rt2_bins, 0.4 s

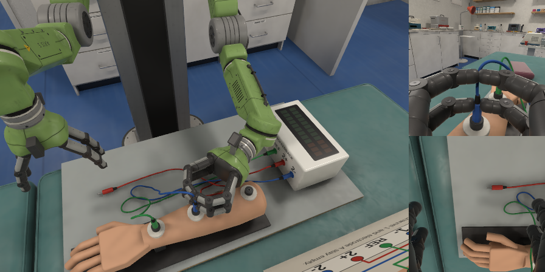R 441 -298 160, 0 0 -100, 0 100 0, 126, tips 18 -74 147, 18 74 147, -18 74 147, -18 -74 147. L 613 -78 157, 49 -87 2, -87 -49 1, 0, tips 18 7 131, 18 -5 131, -18 -9 129, -18 11 129. Base. Camera 827 -140 612, -60 24 -76, 37 93 0

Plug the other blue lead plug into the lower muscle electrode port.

0 128 128 128 128 128 128 46 128 140 128 128 115 128 128 115 128 128 141 128 128 128 128 128 128 128 228 128 153 142 128 95 148 128 100 146 128 155 145 128 128 128
